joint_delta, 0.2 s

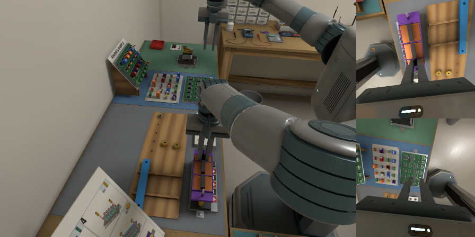R joints 105 54 -87 108 -77 101 -39, 557 -317 234, 1 1 -100, -100 -7 -1, 28. L joints 113 43 -120 120 -82 70 -15, 519 218 85, 0 0 -100, 100 7 0, 12. Torso joints 654. Base. Camera 539 695 669, 11 -74 -67, -98 -17 3

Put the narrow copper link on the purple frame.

L500500500500499500501511 B500500500
